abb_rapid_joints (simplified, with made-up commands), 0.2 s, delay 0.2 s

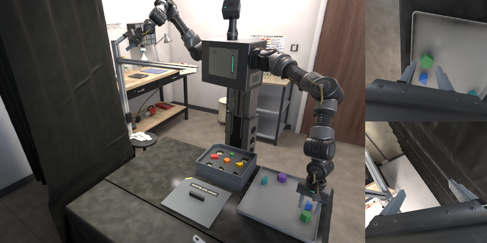R joints 161 32 -147 121 -81 -12 -130, 528 -471 657, 60 -62 -50, 80 44 41, 110. L joints 71 68 -121 63 -42 14 -78, 378 684 69, 0 -1 -100, 16 -99 1, 49. Torso joints 859. Base. Camera 1201 874 815, -58 -69 -43, -75 66 -4
T_ROB_R: MoveAbsJ [160.8,31.8,-146.6,121.2,-80.8,-11.9,-130.4], v10, fine, tool0;
T_ROB_R: g_MoveTo 110.0;
T_ROB_L: MoveAbsJ [70.6,68.3,-121.4,62.5,-41.6,14.2,-78.0], v10, fine, tool0;
T_ROB_L: g_MoveTo 48.8;
Set_torso [858.7];
Set_base [0.0,0.0,0.0];

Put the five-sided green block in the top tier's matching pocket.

T_ROB_L: MoveAbsJ [69.6,67.8,-121.3,62.1,-40.7,14.2,-77.6], v20, fine, tool0;
Set_base [0.0,0.1,0.0];
